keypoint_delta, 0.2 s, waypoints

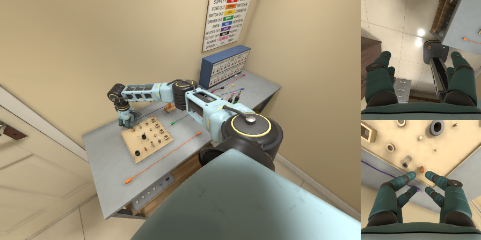R -291 549 437, -8 100 2, -30 -1 -96, 17, tips 19 -17 131, 19 16 131, -19 17 131, -19 -16 131. L -431 291 -80, 0 100 0, 62 0 78, 112, tips 19 66 131, 19 -66 131, -19 -66 131, -19 66 131. Base. Head -52 50. Camera 618, 0 76 65, 100 0 0

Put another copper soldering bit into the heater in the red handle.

R490525498500499506498499497t500500500i500500500m500500500r500500500 L500500500 B500500500 E501500
